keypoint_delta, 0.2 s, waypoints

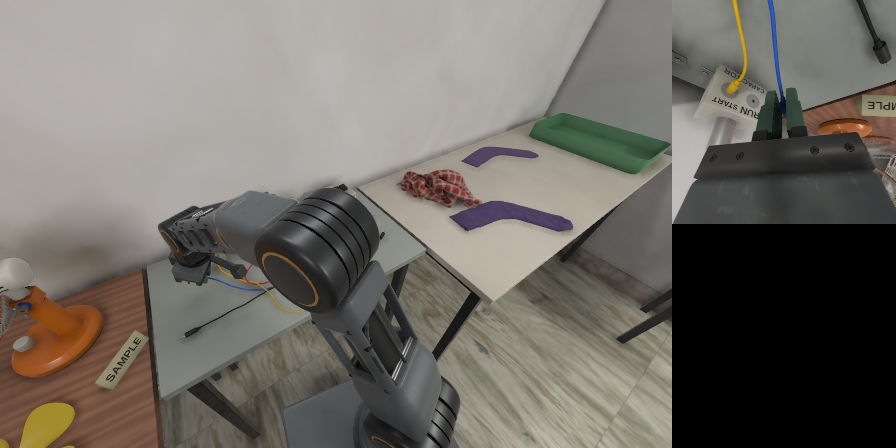R -327 513 373, -28 95 16, -6 14 -99, 10. Base. Camera 589, 0 68 73, 100 0 0

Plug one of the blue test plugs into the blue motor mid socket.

R538488508485490512481489532 B500500500
